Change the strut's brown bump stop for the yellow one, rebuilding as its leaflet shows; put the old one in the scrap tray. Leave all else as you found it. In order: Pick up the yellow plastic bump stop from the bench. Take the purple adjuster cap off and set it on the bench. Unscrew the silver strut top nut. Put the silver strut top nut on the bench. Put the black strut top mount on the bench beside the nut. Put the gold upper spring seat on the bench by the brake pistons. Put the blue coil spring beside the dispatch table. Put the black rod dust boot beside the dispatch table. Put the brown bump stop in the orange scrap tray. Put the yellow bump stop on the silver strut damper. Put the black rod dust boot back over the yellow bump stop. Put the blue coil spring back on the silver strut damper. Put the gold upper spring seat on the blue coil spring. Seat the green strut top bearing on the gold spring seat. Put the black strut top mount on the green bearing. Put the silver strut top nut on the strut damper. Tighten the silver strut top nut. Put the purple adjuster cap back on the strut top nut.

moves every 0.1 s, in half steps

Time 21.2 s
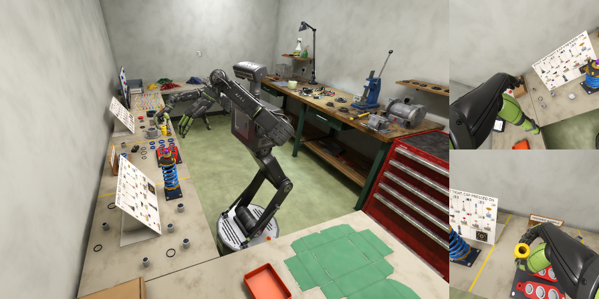C531 R397656582512587452403500476031t515522624i524567625m506569625r490543556l478542551e471621663 L469598448500600501591500542096t515512623i521394624m504394625r487393622l472396602e549589427

B502546481
B502542483
B502536485
B501530487
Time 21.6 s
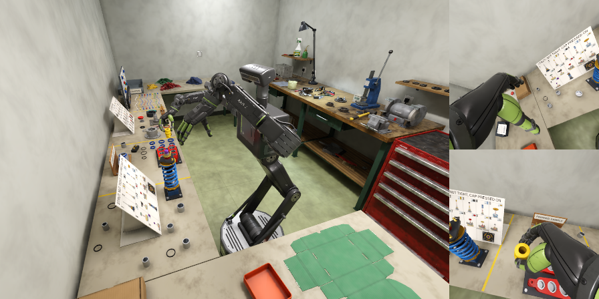C531 R405656573509587451402500481031t515522624i524567625m506569625r490543556l478542551e484621649 L471598435500600501593500537096t515512623i521394624m504394625r487393622l472396602e549589410

B501525489
B501519492
B501513495
B500506497
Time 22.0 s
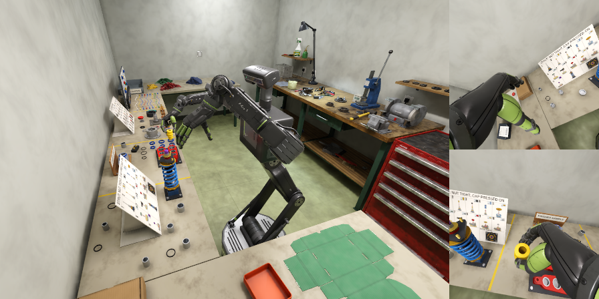C531 R409656568508587451401500484031t515522624i524567625m506569625r490543556l478542551e490621643 L471598428500600501594500535096t515512623i521394624m504394625r487393622l472396602e549589401

hold
hold
Rt502520495i498489497
hold
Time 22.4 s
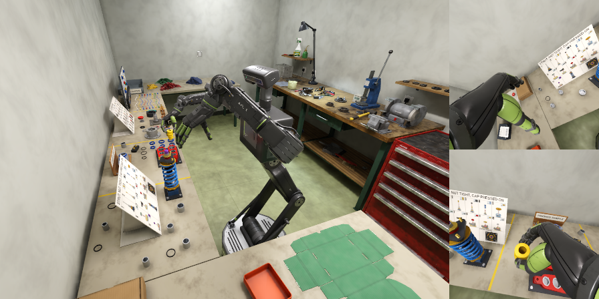C531 R409657569508587451401500484031t515522624i524567625m506569625r490543556l478542551e491621643 L470598430500600501594500534096t515512623i521394624m504394625r487393622l472396602e549589401

hold
hold
hold
Li501500500r500511501l500502501
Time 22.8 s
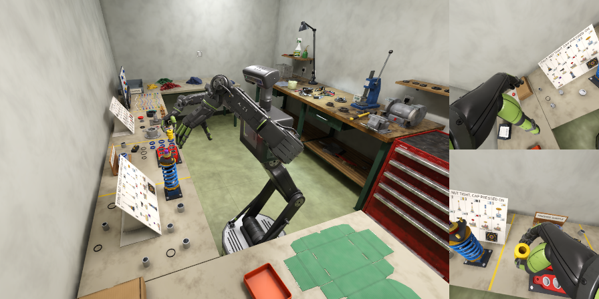C531 R409656569508587451401500484031t515522624i523567625m506568625r490543556l478542551e491621643 L470598429500600501594500534096t515512623i521394624m504394625r487393622l472396602e549589401

Li502500500m501500500r500542494l502524507
Li502500500m502500500r502563467l506554496
Lr503551448l507561468
Ll505539455
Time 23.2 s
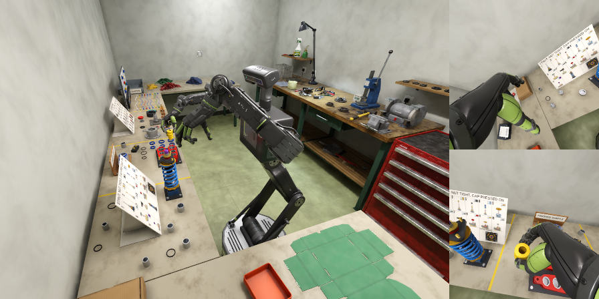C531 R409657569508587451401500484031t515522624i523567625m506568625r490543556l478542551e491621643 L470598429500600501594500534096t515512623i523394624m506394625r489457591l477450598e549589401

Ll501511465
Ll500499484
Lt500499500i501501500m500501500r500499495l500499494
L495504510t500488501i501515501m500512500l501500497
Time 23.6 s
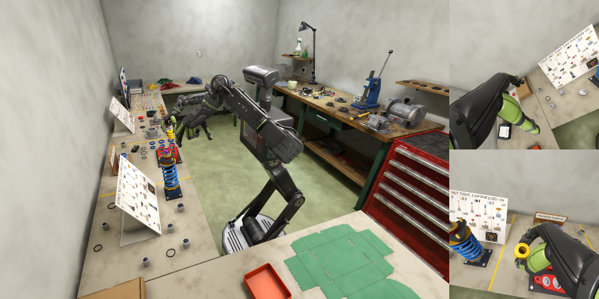C531 R409656569508587451401500484031t515522624i523567625m506568625r490543556l478542551e491621643 L470598429500600501594500534096t515512623i523395624m506394625r490460569l478461561e549589401

L485514527i500515501
L471524546t500486501i500513500m500512500r500500499
L461532560t500488500i500512500m500512500
L455536571t500487500i500512500m500512500
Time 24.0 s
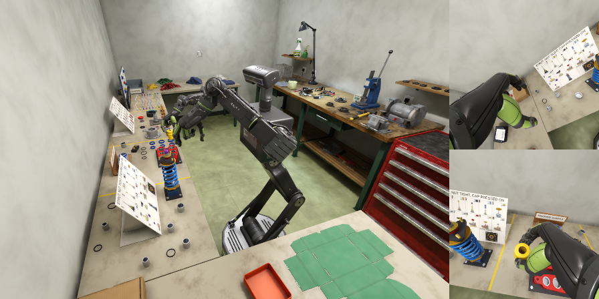C531 R409656569508587451401500484031t515522624i523567625m506568625r490543556l478542551e491621643 L464603438500600501594500534070t515496624i524413625m506409625r490460566l479461560e542589404

L452540575t500489500i500505500m500512500e445490530
L454540574t500495500i500504500m500505500e445490535
L454540574t500497500m500504500e440496539
L453538572t500497500i500503500l500500499e440498543
